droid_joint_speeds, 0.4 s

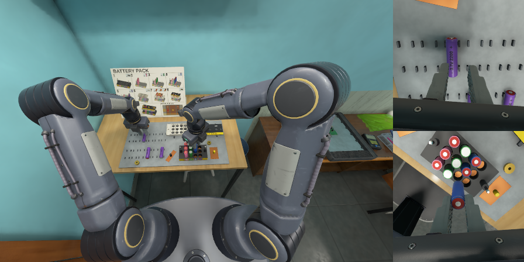R joints -34 37 -2 106 -21 50 2, 394 -9 156, 0 0 -100, 72 -70 0, 17. L joints 4 44 -10 88 -15 43 -5, 528 281 67, 3 -4 -100, -8 -100 4, 26. Torso joints 538. Base. Camera 47 -1 742, 58 -2 -81, -3 -100 0

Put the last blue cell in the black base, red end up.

[0.00, 0.00, 0.00, 0.00, 0.00, 0.00, 0.00, 1.00, -0.04, 0.09, -0.08, -0.13, 0.00, 0.11, 0.17, 0.77, 0.000, 0.000, 0.000, 0.000]
